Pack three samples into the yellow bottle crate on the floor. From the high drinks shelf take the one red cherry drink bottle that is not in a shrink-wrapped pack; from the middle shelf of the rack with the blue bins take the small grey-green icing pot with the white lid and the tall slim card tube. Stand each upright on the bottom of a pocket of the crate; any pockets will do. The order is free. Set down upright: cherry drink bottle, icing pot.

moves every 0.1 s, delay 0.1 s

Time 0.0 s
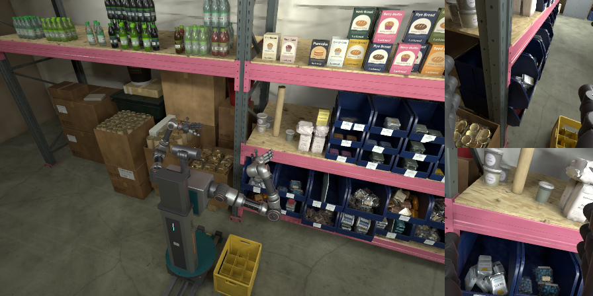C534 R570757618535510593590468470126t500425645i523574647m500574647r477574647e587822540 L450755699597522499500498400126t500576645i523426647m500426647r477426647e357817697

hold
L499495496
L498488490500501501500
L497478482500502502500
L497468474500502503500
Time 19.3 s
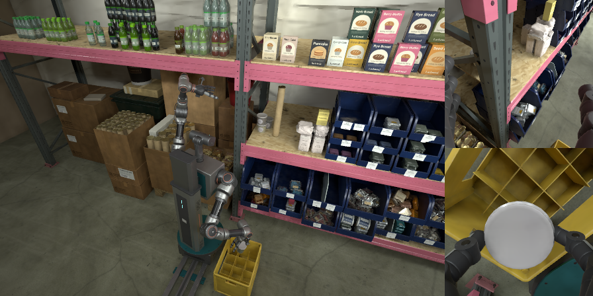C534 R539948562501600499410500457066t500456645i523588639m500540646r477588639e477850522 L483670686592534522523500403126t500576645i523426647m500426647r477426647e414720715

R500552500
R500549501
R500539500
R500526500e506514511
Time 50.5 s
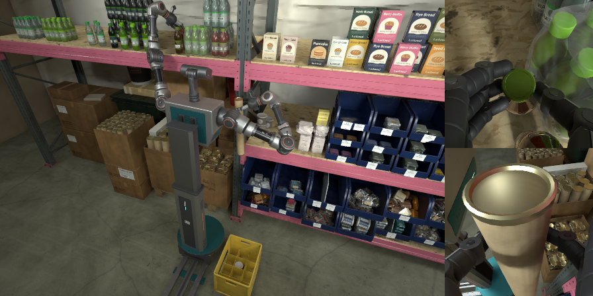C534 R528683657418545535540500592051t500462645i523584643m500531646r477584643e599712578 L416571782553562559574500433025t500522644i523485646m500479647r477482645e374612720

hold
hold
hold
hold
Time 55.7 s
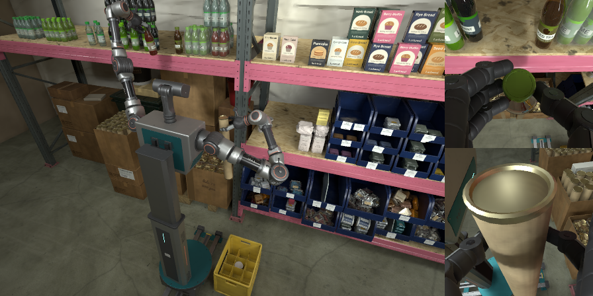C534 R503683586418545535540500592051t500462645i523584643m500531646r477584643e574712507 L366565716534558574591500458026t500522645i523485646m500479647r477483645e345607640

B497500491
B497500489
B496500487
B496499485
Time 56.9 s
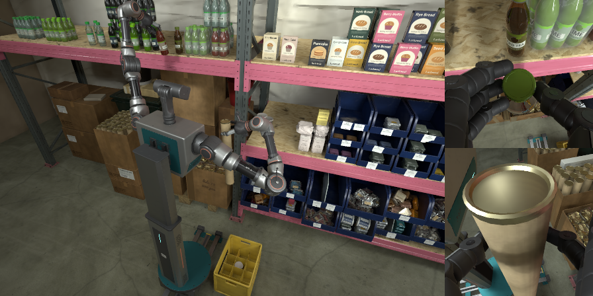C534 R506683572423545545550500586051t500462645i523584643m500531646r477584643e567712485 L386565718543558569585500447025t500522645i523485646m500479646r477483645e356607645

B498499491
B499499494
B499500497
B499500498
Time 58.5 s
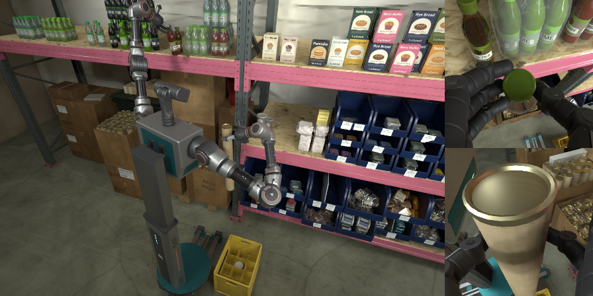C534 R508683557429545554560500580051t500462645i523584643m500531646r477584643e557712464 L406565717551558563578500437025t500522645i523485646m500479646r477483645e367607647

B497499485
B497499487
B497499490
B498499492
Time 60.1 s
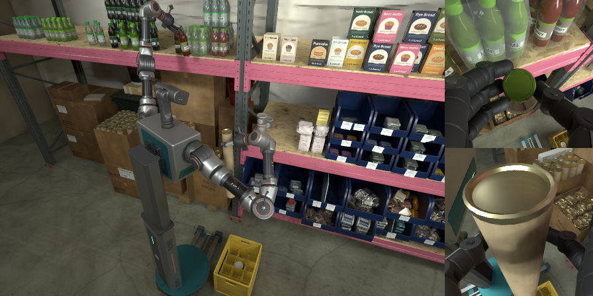C534 R508683542436545562569500572051t500462645i523584643m500531646r477584643e546712444 L426565713558558557570500429025t500522645i523485646m500479646r477483645e379607648

B496498483
B496498484
B496498485
B497498487
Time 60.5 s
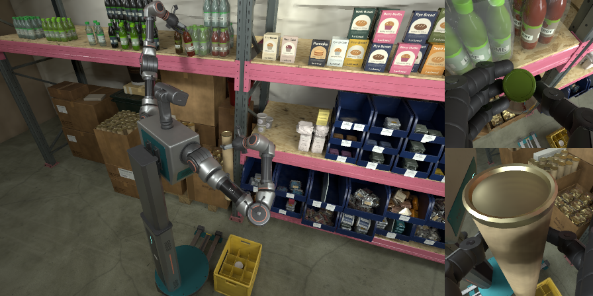C534 R508683536439545565573500568051t500462645i523584643m500531646r477584643e541712435 L434565710561558554566500425025t500522645i523485646m500479646r477483645e384607648

B497498489
Lt500487496i500505499 B498499491
B498499493
B499499496
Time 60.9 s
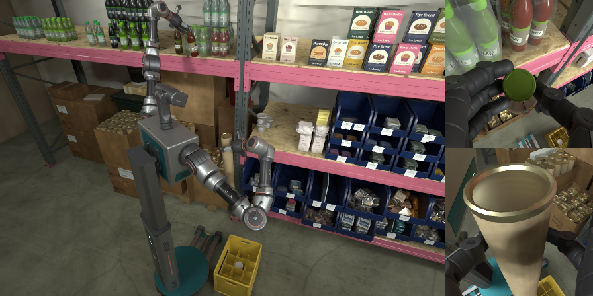C534 R507683531441545567575500566051t500462645i523584643m500531646r477584643e537712430 L440565708563558552564500423025t500522645i523485647m500479646r477483645e388607648

B499500498
B500500498
B500499496
B498499493
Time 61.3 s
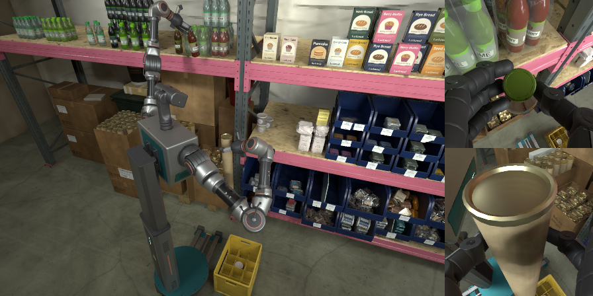C534 R507683530442545568576500565051t500462645i523584643m500531646r477584643e536712428 L442565708563558551563500422026t500523645i523485647m500479646r477483645e389607648

B497499490
B497498488
B497498487
B496498485
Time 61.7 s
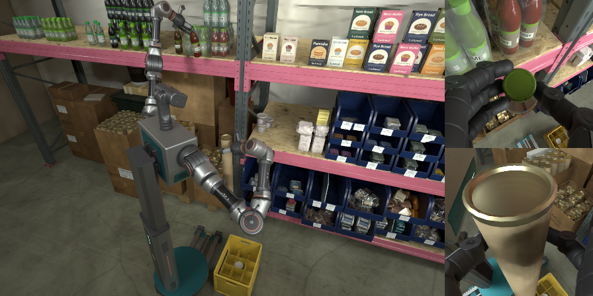C534 R507683527444546569578500563051t500462645i523584643m500531646r477584643e533712424 L446565706565558549561500421026t500523645i523485647m500479646r477483645e392607648

B496497484
B496497484
B496498484
B497497484
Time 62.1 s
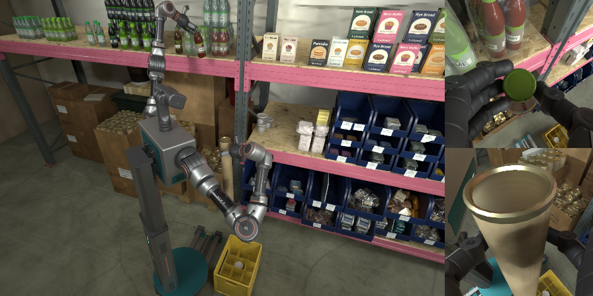C534 R506683520447545572581500559051t500462645i523584643m500531646r477584643e527712417 L454565702567558546557500418026t500523645i523485647m500479646r477483645e397607647

B497497485
B496498486
B497498488
B498498490
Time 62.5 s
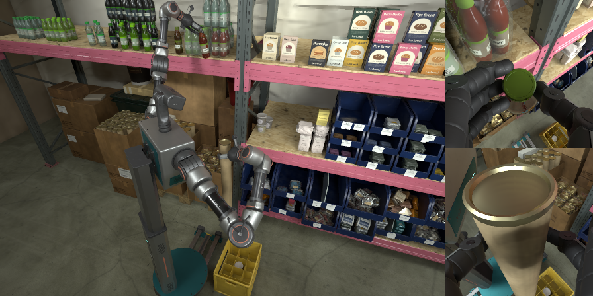C534 R505683514451545574583500555051t500462645i523584643m500531646r477584643e521712410 L462565698569558543553500415026t500523645i523485647m500479646r477483645e402607646

B499499493
B499499495
hold
B500500498
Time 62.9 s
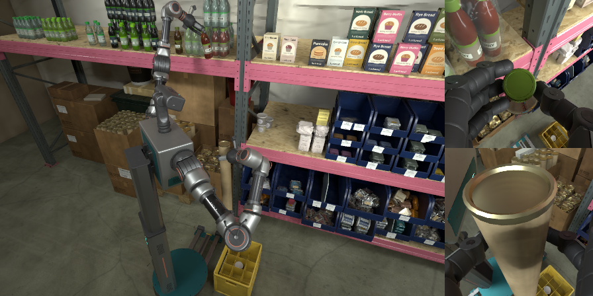C534 R505683511453545575585500553051t500462645i523584643m500531646r477584643e518712407 L466565696570558541551500414026t500523645i523485647m500479646r477483645e405607645

B499500497
B498499494
B498498491
B498498488
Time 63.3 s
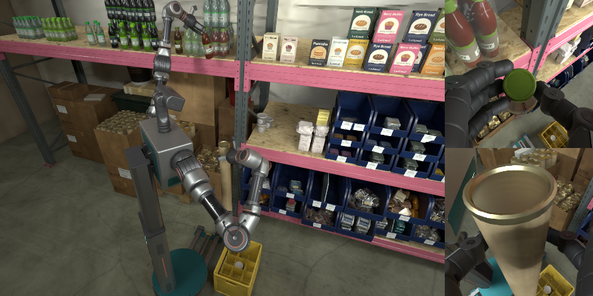C534 R504683510453546576585500553051t500462645i523584643m500531646r477584643e517712405 L467565696570558541550500413026t500523645i523485647m500479646r477483645e406607645

B497497487
B497497486
B497497484
B497497483
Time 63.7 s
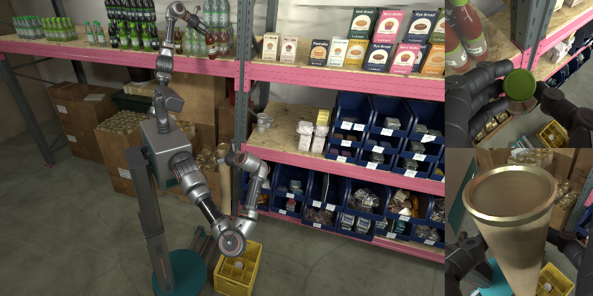C534 R504683505456545578587500549051t500462645i523584643m500531646r477584643e512712400 L474565692572558538547500412026t500523645i523485647m500479646r477483645e410607644

B496497483
B496497484
Ri500505497m500482495 B497497485
B498497486
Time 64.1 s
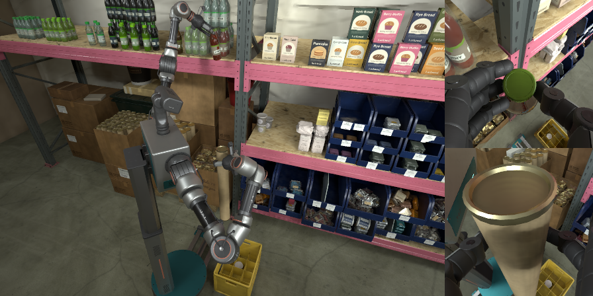C534 R502683499460546580589500545051t500462645i523584643m500531646r477584643e505712393 L481565687574558534542500409026t500523645i523485647m500479646r477483645e415607642

B498497488
B498498490
B498499492
B499499495
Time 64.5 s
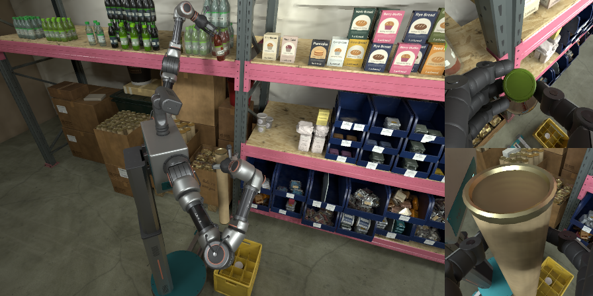C534 R501683494463545581591500541051t500462645i523588641m500531646r477584643e499712388 L488565682575558531539500408026t500523645i523485647m500479646r477483645e420607640

B500499497
hold
B499499497
Li500506497m500511496 B499499494
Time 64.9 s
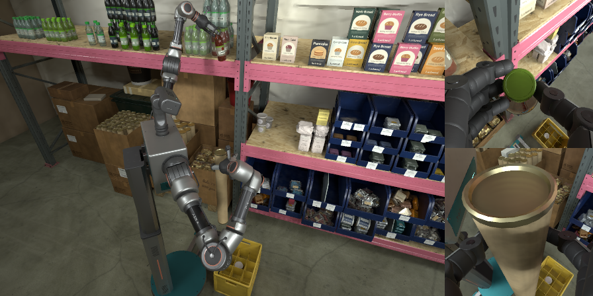C534 R500683493464545582592500540051t500462645i523589640m500531646r477584643e498712387 L489565681575558531538500407026t500523645i523485647m500479646r477483645e421607640

B498498491
B498498490
B498497488
B498497486
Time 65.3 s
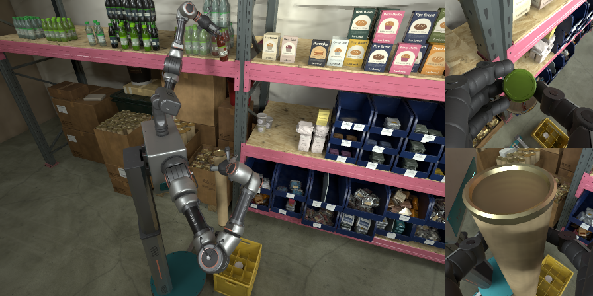C534 R499683490466546582592500538051t500462645i523589640m500531646r477584643e494712384 L492565679576558529535500406026t500523645i523486646m500479646r477483645e424607639

B497497484
B497496483
B497496483
B497497484
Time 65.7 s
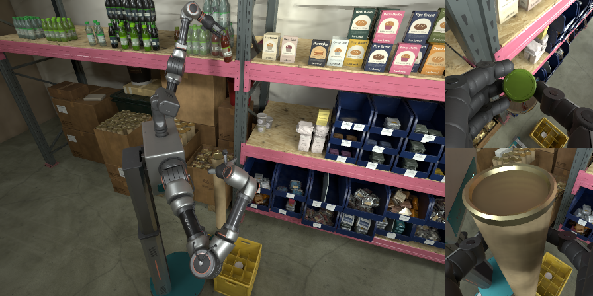C534 R497683484470546584594500534051t500462645i523589640m500531646r477584643e488712378 L500565673577558525531500405026t500523645i523486646m500479646r477483645e429607636

B497497485
B498497486
B498497487
B498498489
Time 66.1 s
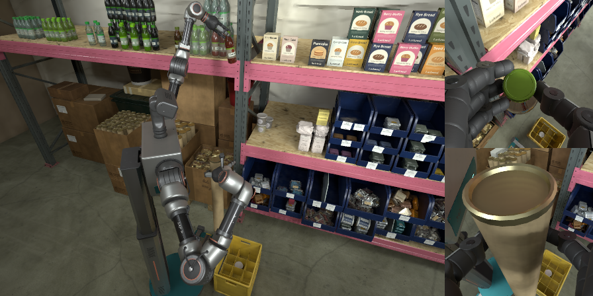C534 R495683478474545585596500529051t500462645i523589640m500531646r477584643e480712373 L506565667578558522527500404026t500523645i523486646m500479646r477483645e434607634

B499498491
B500498494
B499499497
B499500499
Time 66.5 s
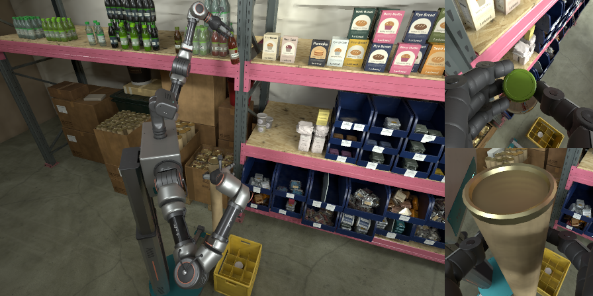C534 R494683475476545586596500527051t500462645i523589640m500531646r477584643e476712370 L510565663579558519524500403026t500523645i523486646m500479646r477483645e437607632

B500499497
Li500505498 B500499495
B499499492
B498498489
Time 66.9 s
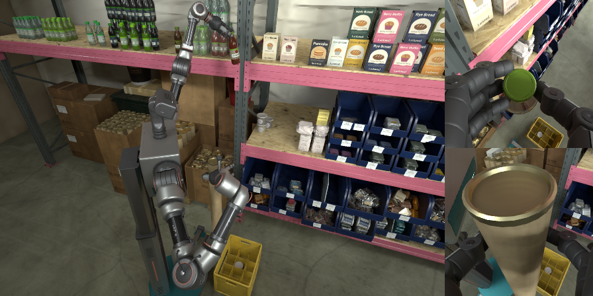C534 R493683474477546586597500526051t500462645i523589640m500531646r477584643e475712370 L511565662579558519523500403026t500523645i523486646m500479646r477483645e438607631

B498497487
B498496485
B498496484
B498496484
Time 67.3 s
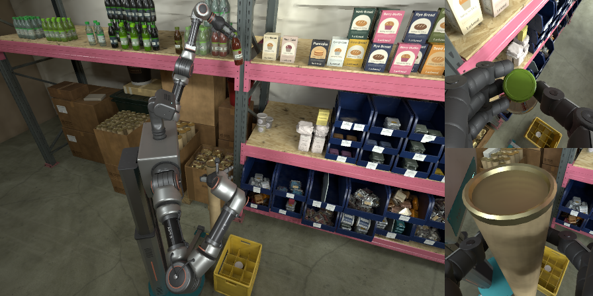C534 R491683469481546587598500522051t500462645i523589640m500531646r477584643e469712366 L516565657580558516519500402026t500523645i523485646m500479646r477483645e442607629

B498497484
B498497484
B498497485
B498497487
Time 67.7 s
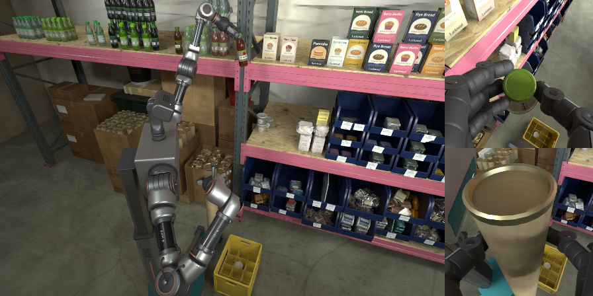C534 R489683464485545588599500517051t500462645i523589640m500531646r477584643e461712362 L523565650580558512514500401026t500523645i523485646m500479646r477483645e447607626

B499497490
B499498492
B499499495
B500499497
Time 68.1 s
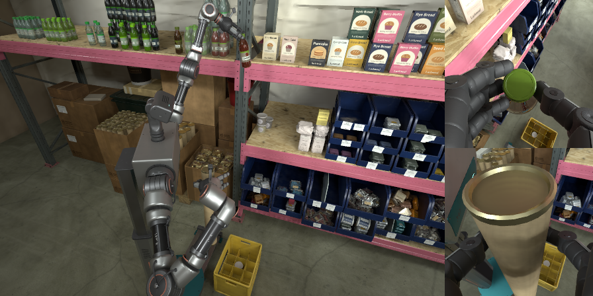C534 R486683460488545588599500514051t500462645i523589640m500531646r477584643e456712359 L527565644581558509511500401026t500523645i523485646m500479646r477483645e451607623

hold
hold
hold
hold
